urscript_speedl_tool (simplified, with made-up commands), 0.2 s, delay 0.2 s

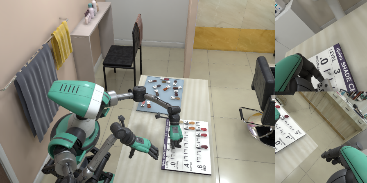R 5 1020 837, 1 100 1, 99 -1 10, 96, tips 15 -12 123, 21 106 124, 4 106 125, -13 107 122, -28 104 102. L 187 1284 1126, -1 100 0, -6 0 100, 11, tips 15 -28 124, 15 -64 125, 7 -45 62, -10 -43 56, -22 -42 51. Base. Camera 2191, -1 61 79, 100 2 0

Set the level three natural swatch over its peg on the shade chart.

right: speedl(in_tool([0.000, 0.000, 0.000, 0.00, 0.00, 0.00]), a=5)
right: rq_move(0)
right: set_thumb([0.000, 0.000, 0.000])
right: set_index([0.000, 0.000, 0.000])
right: set_middle([0.000, 0.000, 0.000])
right: set_ring([0.000, 0.000, 0.000])
right: set_little([0.000, 0.000, 0.000])
left: speedl(in_tool([-0.003, -0.070, 0.027, 0.01, -0.04, 0.38]), a=5)
left: rq_move(255)
left: set_thumb([0.000, 0.000, 0.000])
left: set_index([0.000, 0.000, 0.000])
left: set_middle([0.000, 0.000, 0.000])
left: set_ring([0.000, 0.000, 0.000])
left: set_little([0.000, 0.000, 0.000])
set_base([0.000, 0.000, 0.00])
